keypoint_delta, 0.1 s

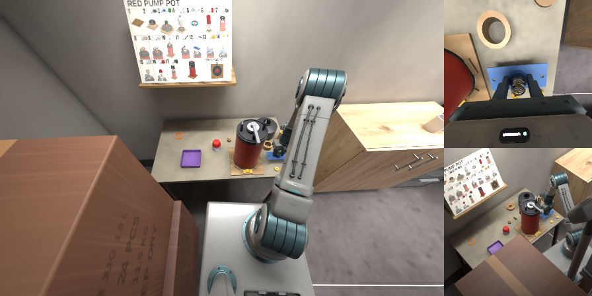R 343 757 497, 0 100 -1, 100 0 5, 38. Base. Head 2 54. Camera 1512, 0 81 58, 100 0 0

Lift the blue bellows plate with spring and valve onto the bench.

R501526500506500500494500500 B500500500
